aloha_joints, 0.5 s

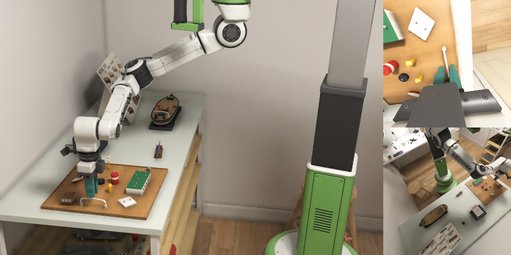R joints -24 65 -99 79 67 -78 -85, 624 500 906, 0 0 -100, -21 98 0, 15. Torso joints 576. Base. Camera -149 1606 1692, 33 -86 -39, -93 -37 2
[-0.411, 1.140, -1.724, 1.378, 1.169, -1.356, -1.489, 0.16, 0.576, 0.000, 0.000, 0.000]

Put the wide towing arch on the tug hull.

[-0.415, 1.121, -1.733, 1.359, 1.151, -1.334, -1.494, 0.16, 0.576, 0.000, 0.000, 0.000]
